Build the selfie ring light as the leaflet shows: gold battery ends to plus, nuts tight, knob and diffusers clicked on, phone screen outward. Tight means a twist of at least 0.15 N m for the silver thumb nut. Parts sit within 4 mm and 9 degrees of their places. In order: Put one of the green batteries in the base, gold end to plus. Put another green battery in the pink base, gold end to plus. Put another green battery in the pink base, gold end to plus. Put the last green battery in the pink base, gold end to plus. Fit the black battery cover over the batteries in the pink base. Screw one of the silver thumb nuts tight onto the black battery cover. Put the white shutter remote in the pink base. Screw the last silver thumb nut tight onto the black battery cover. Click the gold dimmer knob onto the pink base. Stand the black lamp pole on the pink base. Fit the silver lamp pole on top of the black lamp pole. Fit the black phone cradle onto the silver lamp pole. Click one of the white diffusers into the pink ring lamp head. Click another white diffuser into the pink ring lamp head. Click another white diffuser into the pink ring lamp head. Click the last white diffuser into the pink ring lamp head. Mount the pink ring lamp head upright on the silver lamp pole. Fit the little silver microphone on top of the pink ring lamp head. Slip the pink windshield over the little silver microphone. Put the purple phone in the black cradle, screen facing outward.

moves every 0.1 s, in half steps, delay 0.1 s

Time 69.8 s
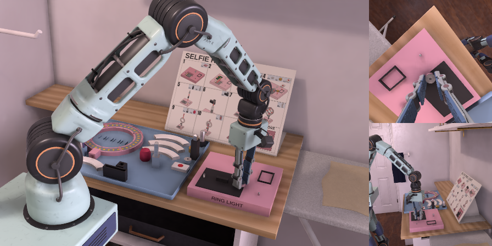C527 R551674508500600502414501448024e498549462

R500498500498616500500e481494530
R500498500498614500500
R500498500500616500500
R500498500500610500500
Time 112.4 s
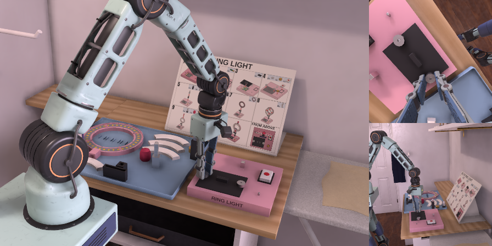C527 R524674518500600501417500444023e479541475

R500500500498610500500
R500500500498612500500
R500500500498610500500
R498500500500610500500e480504522
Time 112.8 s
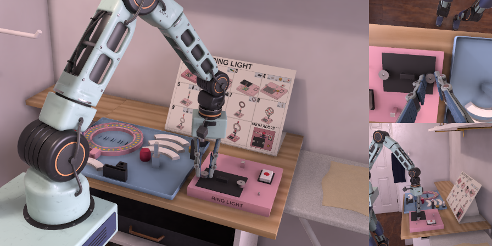C527 R525674518500600501403500524023e473542481

R498500498500594500500e475506525
R498500498500578500500e463510539
R498500500498546500500
hold
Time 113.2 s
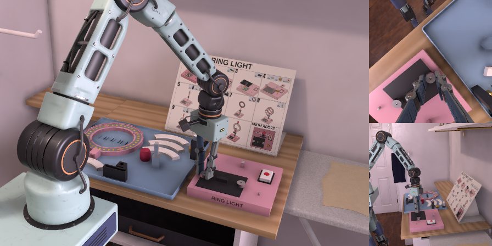C527 R525674518500600501437499578023e468543487

R498500500500502500500
hold
hold
R498500500500498500510
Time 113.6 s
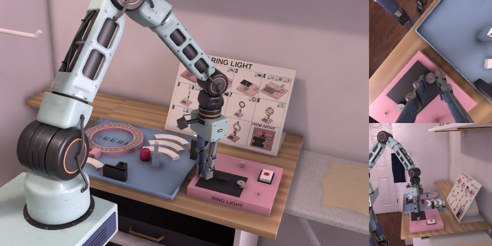C527 R525674518501600501440500580023e467543487

R498500500500498500507
hold
hold
R502500500500496500500
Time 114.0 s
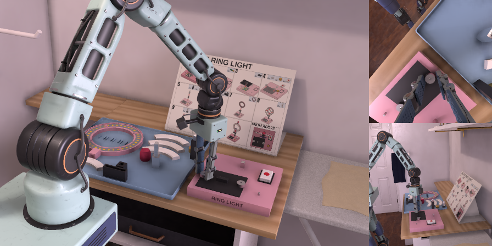C527 R524674518501600501439500579031e467543487

R500500500500466500500e496504506
R500500498500432500500
R500500500500406500500
R502500500500392500500
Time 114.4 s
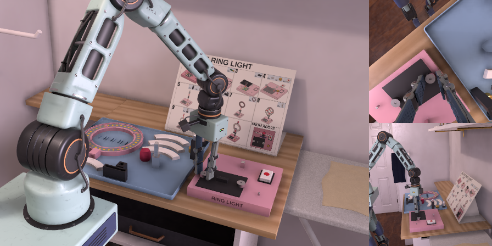C527 R524674518501600501416500554031e468543486

R500500500500386500500
R500500500500382500500
R500500500500382500500
R500500500500382500500
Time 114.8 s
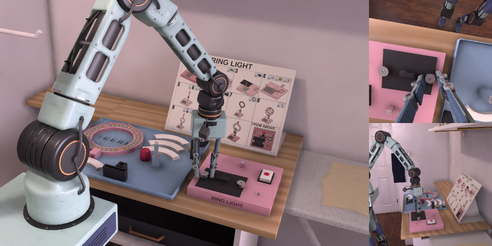C527 R524674518500600500404500472031e473542481

R500500500500384500500
R500500500500384500500
R500500500500384500500
R500500500500382500500e529500471
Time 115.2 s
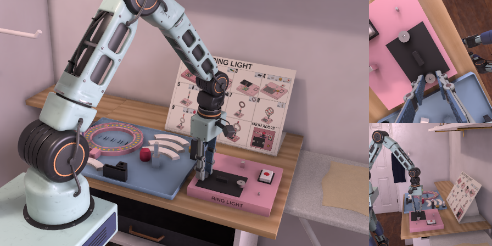C527 R524674518500600500460500408031e478541476

R500500500500384500500
R500500500500384500500
R500500500500384502500
R500500500500384502500
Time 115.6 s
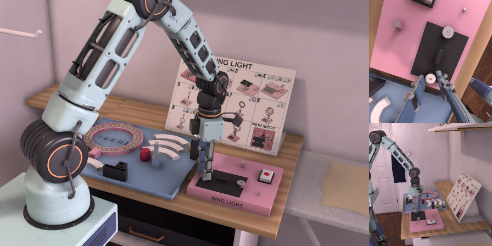C527 R524674518500600500545500411031e484542470

R500500500500386500500
R500500500500384500500
R500500500500384500500e531508471
R502500500500382500500
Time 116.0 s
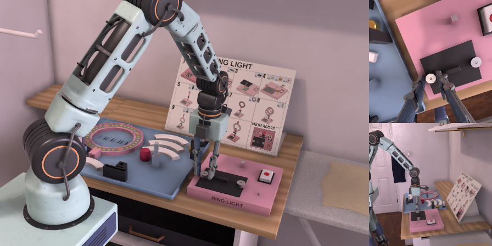C527 R524674518500600500597500476031e489543464

R500502500500382500500
R500502500500382500500
R500500500500384500500
R500500500500384500500
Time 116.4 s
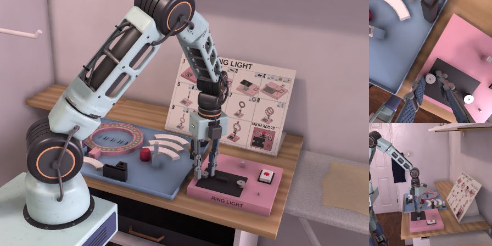C527 R524674518500600500581500559031e495545459

R500500500500384500500
R500500500500384500500e533520467
R500500500500384500500
R500502500500384500500
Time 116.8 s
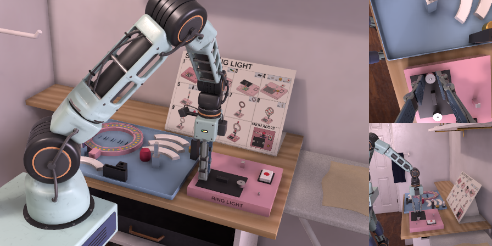C527 R524674518500600500505500600031e502549452

R498502500500386502500
R498500500500388502500e539534465
R500500500500396500500
R502500500500418500469
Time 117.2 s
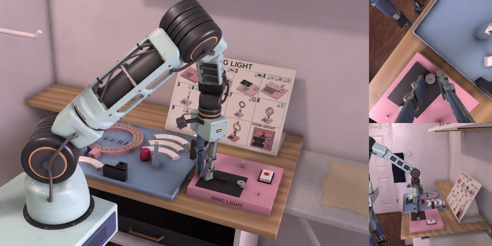C527 R524674518500600500428500570031e509556445

R500500502500454500500
R500500500500482500500
hold
R500500500500506500500
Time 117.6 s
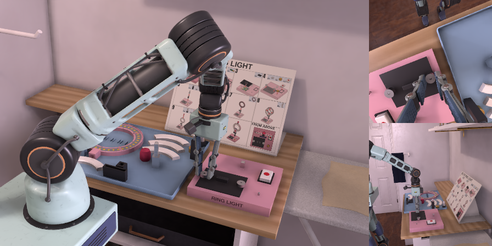C527 R524674518500600500411500545024e510557444

R500500500500534500500
R500500500500564500500e488488510
R500502500500588500500
R500500500500604500500
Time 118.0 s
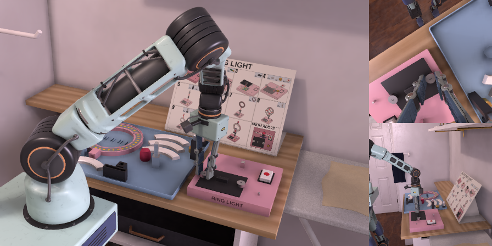C527 R524674518500600500430500572024e508554447

R500500500500610500500
R500500500500612500500
R500500500500610498500
R500500500500612498500
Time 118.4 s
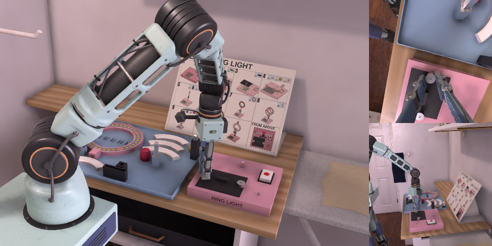C527 R524674518499600500505500600024e501549453

R500500500500612500500
R500500500500610500500e475486523
R500500500500608500500
R500500500500612500500
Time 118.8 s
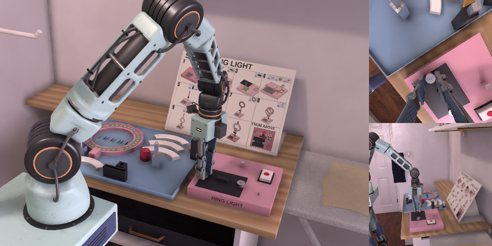C527 R524674518500600500577500564024e495545458

R500500500498612500500
R500500500498610500500
R500500500500610500500
R500500500500612500500
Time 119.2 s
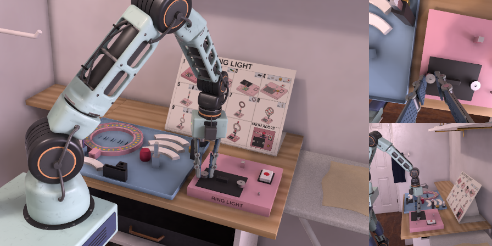C527 R524674518500600500599500485024e489543464

R500500500500610500500
R500500500500610500500
R500500500500608500500e482496520
R500500500500610500500
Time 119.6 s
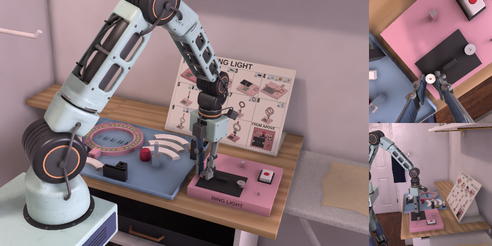C527 R524674518500600500556500417024e484542469

R500500500500610500500
R500500500500610500500
R500500500500612500500
R500500500500610500500
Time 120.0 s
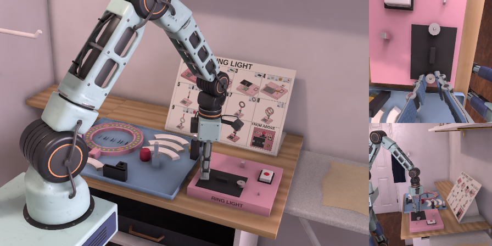C527 R525674518500600501476501403024e479541475

R500500500500610500500
R500500500500610500500
R500500500498612500500e480502522
R500500500498612500500
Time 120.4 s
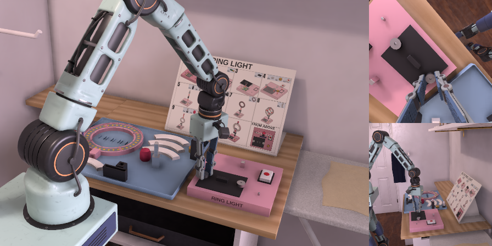C527 R525674518500600501413501451024e475542480

R500500500500612500500
R500500500500610500500
R500500500500596500500
R500500500500582500500
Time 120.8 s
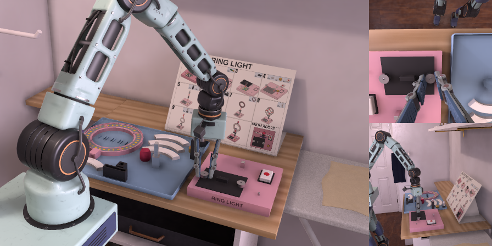C527 R525674518500600501405500530024e470543485

R498500500500546500500
R498500500500516500500
R498500500500504500500
hold
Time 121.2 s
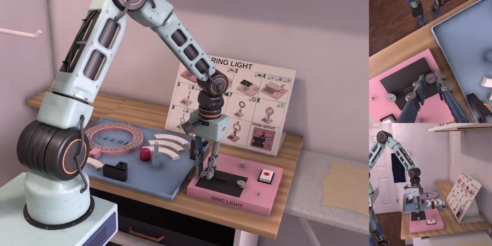C527 R525674518501600501417500556023e468543486

R500500500500502500510
hold
hold
hold
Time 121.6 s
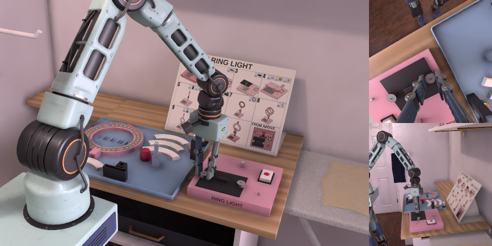C527 R525674518501600501417500556033e468543486

hold
hold
R500482500
R498464504500496500500
R495452528500474500500
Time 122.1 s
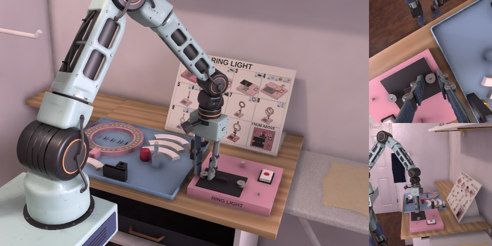C527 R525671518501600501417500556034e467542485

R493454558498452500500
R490460582498434500500
R486464592500424500500
R486466594500422500500
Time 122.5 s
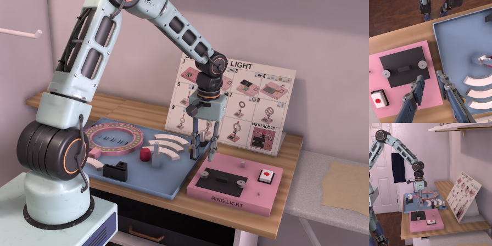C527 R522662531500600500402500521034e466542486

R486466594500422500500
R486472594500422500500
R488480592502422502500
R488508588502426502500
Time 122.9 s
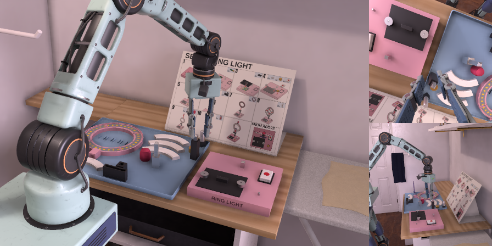C527 R519655552500600500407500462034e468548492

R490542574502438500500e529548537
R493566548502460500500
R498572520502482500500
R500558506
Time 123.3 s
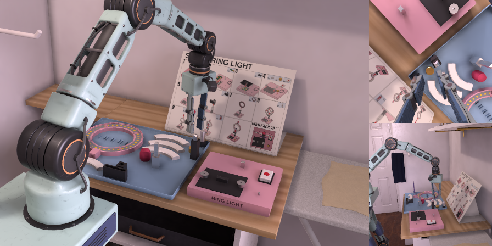C527 R517664565500600500429500429034e473558500

R498540500
R500520500
hold
hold
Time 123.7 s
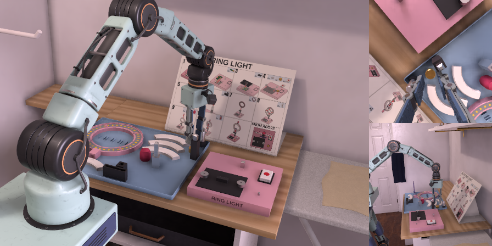C527 R517672565500600500430500429034e474560501

hold
R500512498500502500500
R500526498
R500534500500502500500
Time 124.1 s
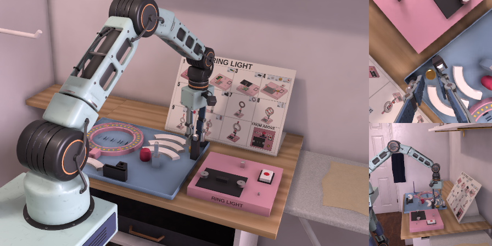C527 R517675565500600500429500430034e475561502

R500532500
R500526500
R500518500
R500508500
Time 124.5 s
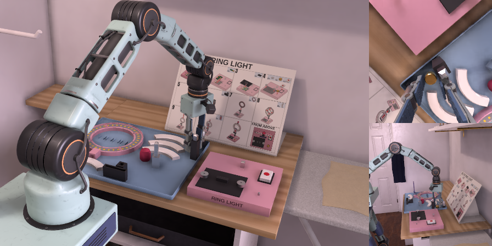C527 R517680565500600501429500430034e475563504

hold
hold
R500500500500500500466
hold
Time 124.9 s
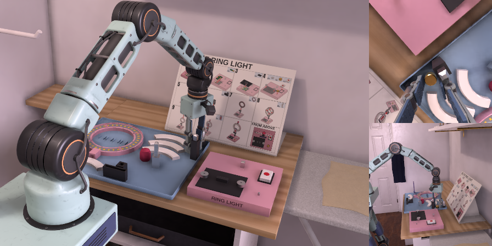C527 R517681565500600501429500430031e475563504

hold
hold
hold
hold
R500488502
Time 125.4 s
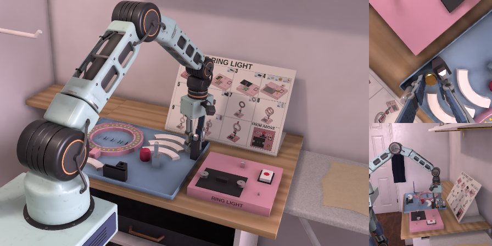C527 R517681565500600501429500430029e475563504

R500474502
R500464500
R500458498
R500438500
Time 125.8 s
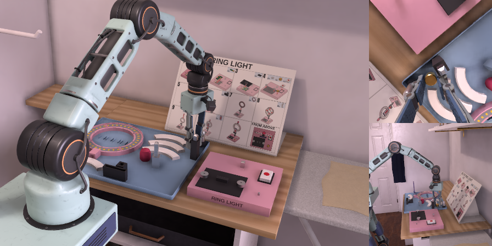C527 R517675565500600501429500430029e474560502

R502418496
R517414476498492500500
R533428453498480500500
R550464429500470500500
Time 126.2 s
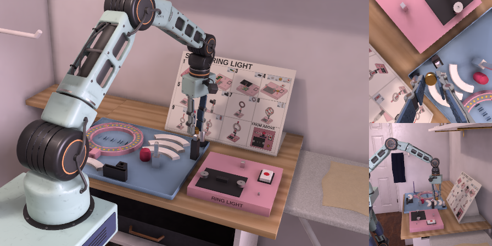C527 R520658562500600500432501427029e473552494

R558500413500466502500
R562516409500464502500
R564518409498462500500
R562516411498462500500
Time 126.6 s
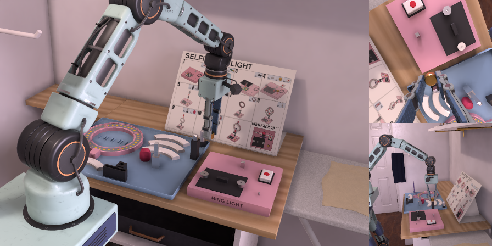C527 R532657543500600501453501412029e479548485

R562518407500462500500
R562518409500462500500e541494453
R562518409500462500500
R564518409500462500500
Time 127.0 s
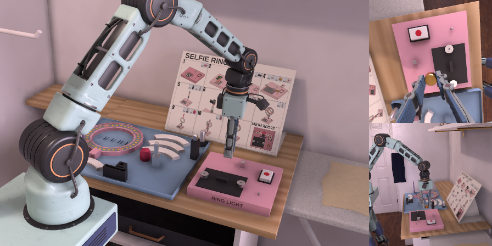C527 R546661524500600501480501402029e488547475

R562518409498462500500
R558516415498466498500
R550516427500470498500
R537520447500478500500
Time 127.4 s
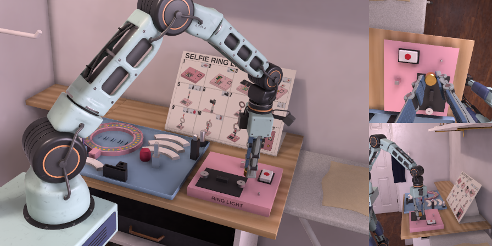C527 R559665505500600500507500400029e496548466

R521522470500488500500
R508516490
hold
hold
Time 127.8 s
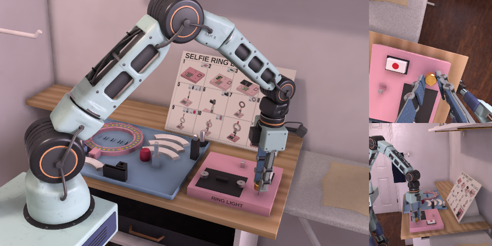C527 R563669499500600500515500401029e498550465

hold
R500512500500498500500
R500526500
R500528500
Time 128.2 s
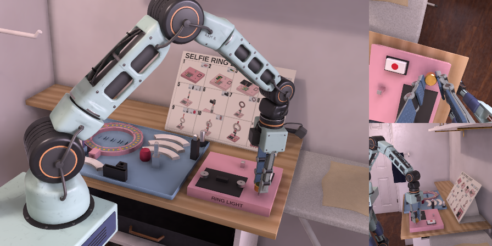C527 R563671499500600500516500401029e499551465

R500520500
R500514500
R500514500
R500516500
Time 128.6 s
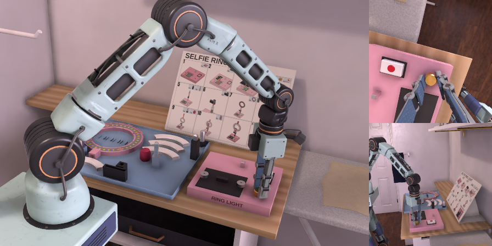C527 R563674499500600500516500401029e500552466

R500522500
hold
hold
R500514500
R500508500
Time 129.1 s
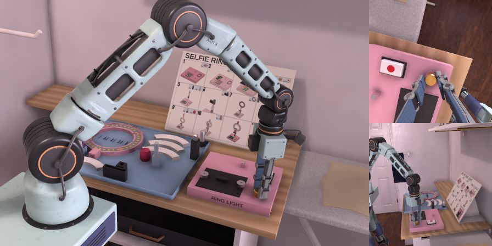C527 R563674499500600500516500401029e501553466

R500502500
R500496500
hold
hold
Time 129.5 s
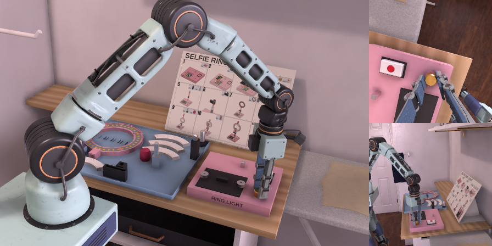C527 R563674499500600500516500401029e500552466

R500496500500500500511
hold
hold
hold
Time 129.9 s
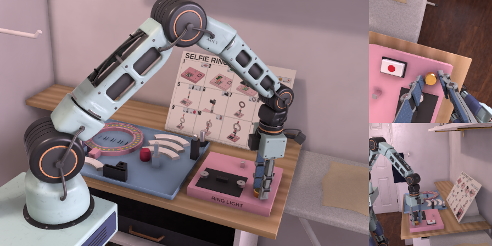C527 R563674499500600500516500401040e500552466

hold
hold
R498478500
R494460506500496500493
R473458533500484500500
